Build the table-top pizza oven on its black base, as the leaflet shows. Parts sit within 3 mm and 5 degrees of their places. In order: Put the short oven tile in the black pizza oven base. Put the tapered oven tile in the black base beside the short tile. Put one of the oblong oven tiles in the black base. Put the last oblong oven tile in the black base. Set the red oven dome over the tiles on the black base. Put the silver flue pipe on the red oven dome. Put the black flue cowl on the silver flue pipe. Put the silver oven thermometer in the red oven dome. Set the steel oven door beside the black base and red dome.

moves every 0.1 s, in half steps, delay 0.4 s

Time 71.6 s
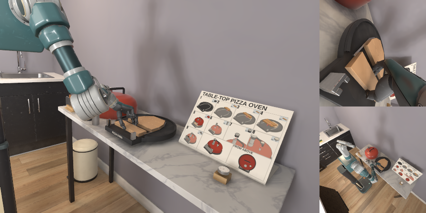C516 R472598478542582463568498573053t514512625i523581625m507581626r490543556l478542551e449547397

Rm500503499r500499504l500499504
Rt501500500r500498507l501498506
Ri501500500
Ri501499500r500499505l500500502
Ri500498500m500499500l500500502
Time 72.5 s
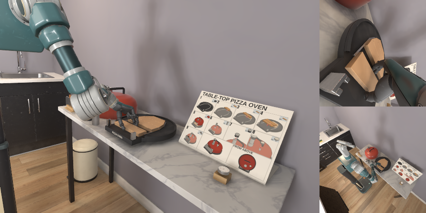C516 R472598478542583463568498573063t515508624i524587625m507586625r490540565l478540559e449547397

R493494496520500480500
R493494496523500477500
R494492497520500480500
R499494501516500484500
R508498511510500490500
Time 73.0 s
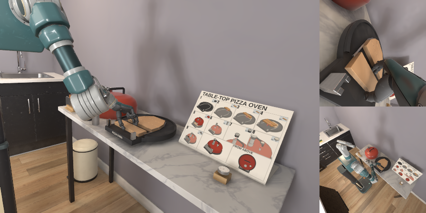C516 R472598478546582466568492573062t515508624i524586625m507585625r490540566l478540559e450547395

R518498521
R523498525
R521500524
R517500520t501502500
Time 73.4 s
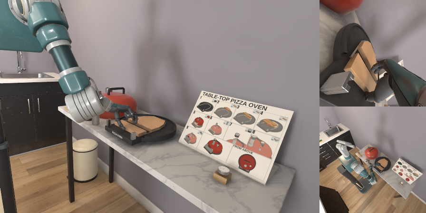C516 R472596478558579478565472571062t515508624i524586625m507585625r490540566l478540559e447548391

R513500516t501504500
hold
R500496500t502505500
R490484490t502505500e510494490
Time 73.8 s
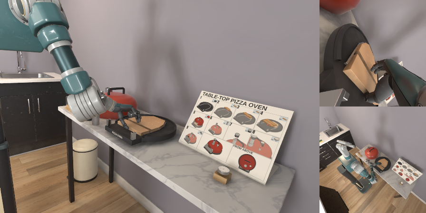C516 R477596484559578480565470570065t514506624i524586625m507585625r490540566l478540559e448548396

R482468482
R480446483t500501500
R484436487t499498500
R490456493
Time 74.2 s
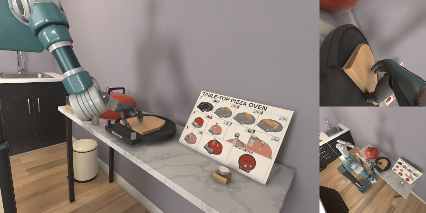C516 R478596485559578480565470570062t515508624i524586625m507585625r490540566l478540559e449548396

hold
hold
hold
hold
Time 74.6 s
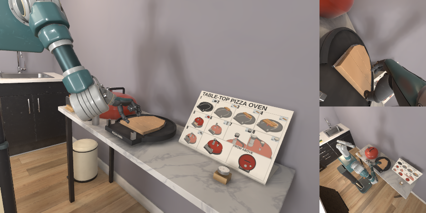C516 R475585481559578480565469570061t515510624i524586625m507585625r490540566l478540559e451546393

hold
Rt505502501i500503500m500501500
Rt529516500i501516498m500512501r500499507l500500501
Rt551541487i502539487m499529501r498507532l500500516
Rt550563469i502548477m498550490r495547553l492522541
Rt521573455i502537477m498549481r491592533l483565536
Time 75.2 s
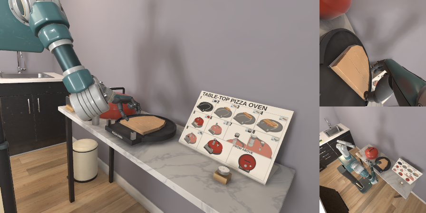C516 R475584481559578480565470570062t516509624i524586625m507585625r490540566l478540559e451546393

Rt491559460i501518486m498536478r492591502l481577512
R497498500t482533478i501508492m499517486r498556481l488560486
Rt491510493i500501499r501518488l496525484
Rt497501500i499484510m500491506r502501499l500507493
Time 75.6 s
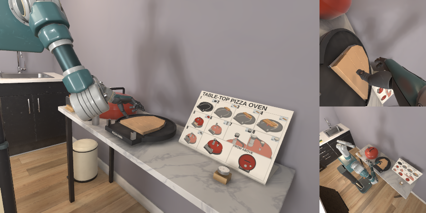C516 R475584481559578480565470570050t576570597i526635606m505635618r484584621l472561601e451546393

Rt502497502i497459514m500467516r502481510l502493505
Rt503496504i497449506m500447510r503457510l505472512
Rt504495504i498459495m501451500r503449501l507458507
Rt503497501i499480494m501469494r503461492l506460497
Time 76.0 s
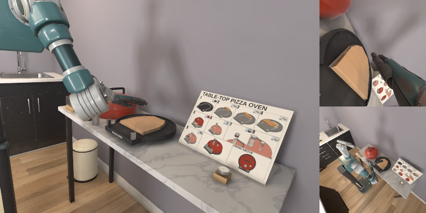C516 R475584481559578480565470570027t560601575i526637603m504649606r483639603l460620588e451546393

Ri500493496r501481492l503476493
Rt501499500i500497498m500493497
Rl501497498
R506496497501504501500
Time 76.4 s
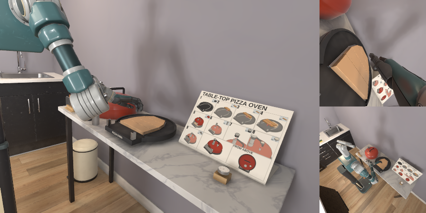C516 R475584481559578480565470570000t563597579i523583607m505591614r486585609l467579596e451546393

R521492490506512503500
R540488480510522501500
R555484473514528503500e511490492
R562480469517532503500e513488490
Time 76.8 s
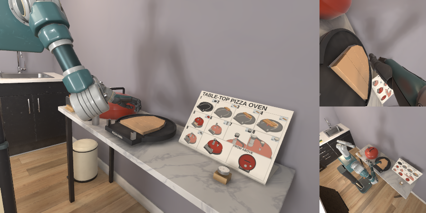C516 R476584481558579479566470569000t564596579i523580605m505584611r487579606l469569591e451546393

R566476467517534500500e510490493
R565476466516534499500e507494496
R565478466517534497500e508494497
R565478466517534497500
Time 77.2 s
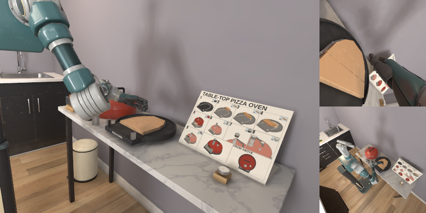C516 R487581476552582477578465552000t564596579i523580605m505584611r486579606l468569591e452544391

R566476467517534494500
R565476469516534493500
R564478467514534492500
R564478467516534490500e511494514
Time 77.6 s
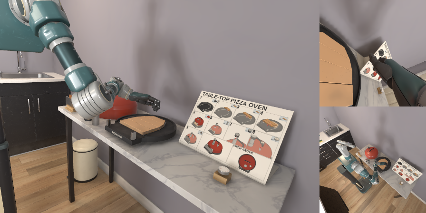C516 R502576468546585475588460525000t564596579i523580605m505584611r486579606l468569591e454543390

R565478466516536490500e514492517
R565478466514534489500
R564478467513534487500
R564476467511534486500
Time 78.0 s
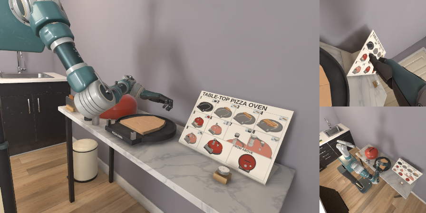C516 R516572461544586473588453497000t564596579i523580605m505584611r486579606l468569591e456542392

R565476469510534484500
R561480470508532486500
R557480472507530487500
R544482476506526489500
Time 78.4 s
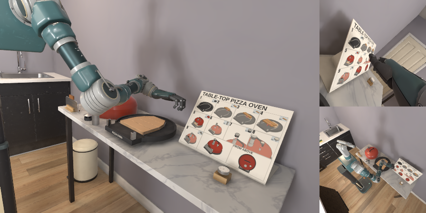C516 R531567453544585470580448470000t564596579i523580605m505584611r486579606l468569591e458541398

R530488482504518490500e517486520
R516492490501510493500
R504494496500504497500
hold
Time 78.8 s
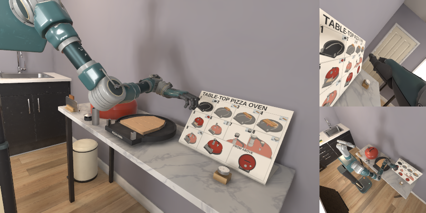C516 R543564448545583465567444452000t564596579i523580605m505584611r486579606l468569591e461540404

hold
hold
B500501500
B501506500
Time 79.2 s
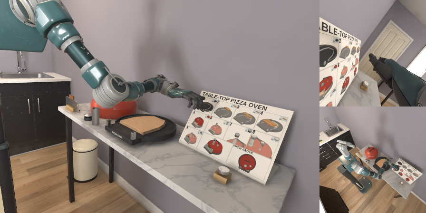C516 R546563446545581463561442447000t564596579i523580605m505584611r486579606l468569591e463538407

R497498500 B502513500
B502520500
B503527500
B503534500
B504540500
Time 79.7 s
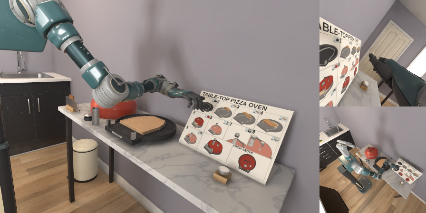C516 R545563447545582464562442447000t564596579i523580605m505584611r486579606l468569591e462538409

B505546500
B506551500
B506555500
B506559500
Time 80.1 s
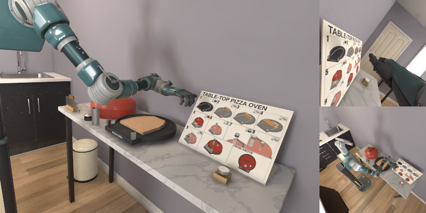C516 R536563459545581464562442447000t564596579i523580605m505584611r486579606l468569591e452538419

B507563500
B507566500
B507569500
B507571500
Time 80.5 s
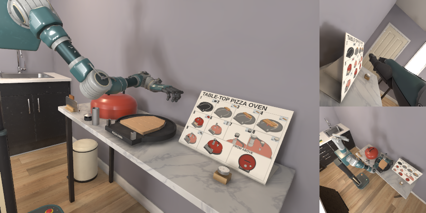C516 R521563477545581463562442447000t564596579i523580605m505584611r486579606l468569591e437538438

B508572500
B508572500
B508571500
B508571500
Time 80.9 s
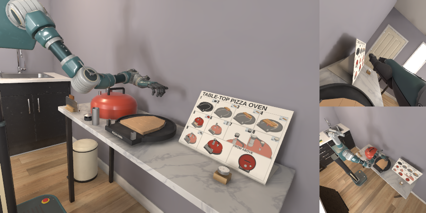C516 R501563500545581464562442447000t564596579i523580605m505584611r486579606l468569591e418538460

B508569500
B507567500
B507564500
B506561500
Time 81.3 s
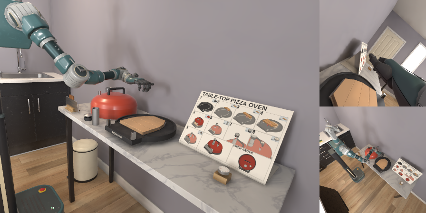C516 R484563521545581463562442447000t564596579i523580605m505584611r486579606l468569591e403538479

B506557500
B505552500
B505547500
B505541500
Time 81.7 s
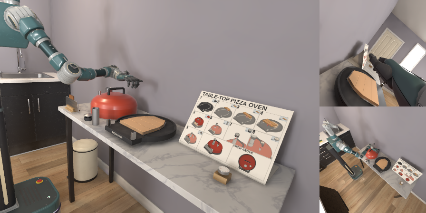C516 R463563546545581463562442447000t564596579i523580605m505584611r486579606l468569591e380538506

B504536500
B503529500
B502523500
B502516500
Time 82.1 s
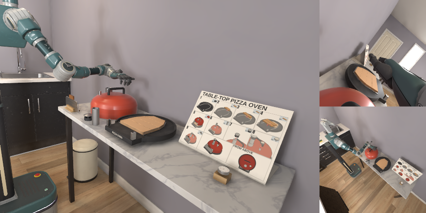C516 R449563562545581463562442447000t564596579i523580605m505584611r486579606l468569591e366538522

B501509500
hold
hold
hold
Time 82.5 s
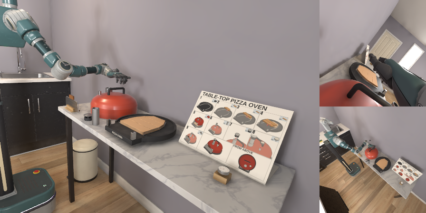C516 R443563570545581463562442447000t564596579i523580605m505584611r486579606l468569591e359538530

hold
hold
R500508500
R506520497
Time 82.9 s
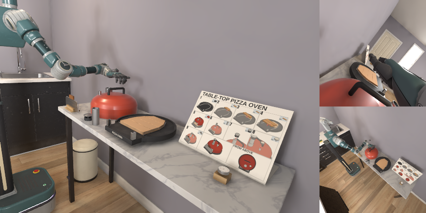C516 R443563570545581464562442447000t564596579i523580605m505584611r486579606l468569591e359538531

R504526496
R500524497
hold
R496502501
